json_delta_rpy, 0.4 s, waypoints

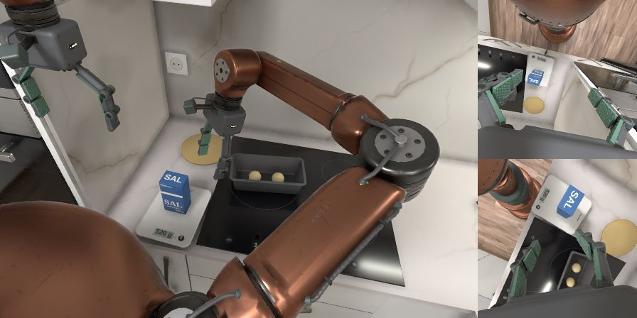R 502 -117 1127, -8 20 -98, 71 70 8, 82. L 342 91 1325, 0 0 -100, 0 100 0, 138. Camera -34 -302 1676, 71 15 -69, 24 -97 4

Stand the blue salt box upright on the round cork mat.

{"right": {"position": {"x": -10.3, "y": 66.2, "z": -26.2}, "rotation": {"roll": 4.5, "pitch": 6.3, "yaw": -25.8}}, "left": {"position": {"x": -0.2, "y": 0.0, "z": 0.3}}}
